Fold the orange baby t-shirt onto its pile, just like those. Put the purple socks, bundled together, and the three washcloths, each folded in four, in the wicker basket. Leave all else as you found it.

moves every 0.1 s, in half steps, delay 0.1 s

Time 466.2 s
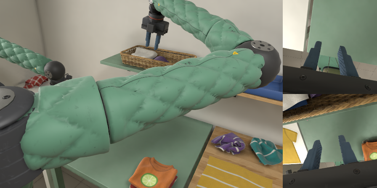C528 R514567491492598520586517451035e569542368 L410643470505600508586500450034e289555493

R492504457
R494502467499500498500
R497502477499500498500
R497500486
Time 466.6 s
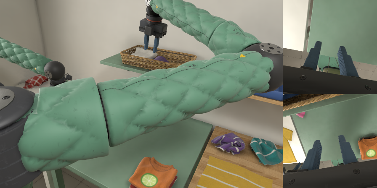C528 R513568483495598519586514451035e572542362 L410643470505600508586500450034e289555493

hold
hold
hold
R498506492 L500498504502496499500
R495516487500498500500e499506503 L501500511501490497500
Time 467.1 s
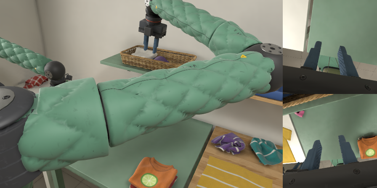C528 R512568483495598519586514451035e572542362 L410643470505600508587500450034e289555493

R493530481500496500500 L501502520502482495500
R491538478502494499500 L503504528502476495500
R487552475504494498500 L505506536502470495500
R487556475504494498500 L505506540503468492500
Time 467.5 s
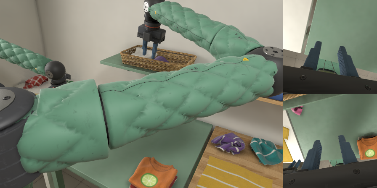C528 R511575480495598519587514453035e573544359 L410644475506599509592498461034e287556492

R489560474502492499500 L505506540503466492500
R490558476502490499500 L505506540503466492500
R489558479504490500500 L505506540502466490500e504510500
R491558482504492500500 L506506542502466490500e503508501
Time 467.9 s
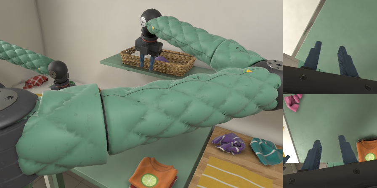C528 R508589475495598521591514460035e575553354 L411646485510599513599492487034e284559491

R494556483504492500500 L508506541502466490500e508510503
R494554485506490499500 L508506538501466488500
R493558486506488499500 L509506540501466488500
R494556488504490498497 L509506540501466488500
